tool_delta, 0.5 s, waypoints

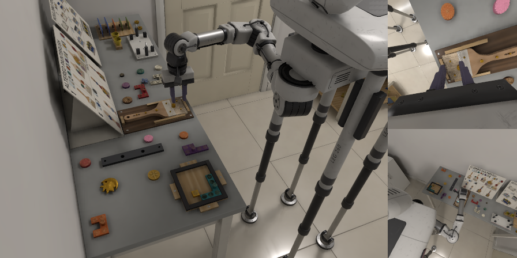R -45 823 994, 2 100 -6, -96 0 -29, 32. Base. Camera 904, 1 70 71, 100 -2 0

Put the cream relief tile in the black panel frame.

R301507489499494512500 B500500500
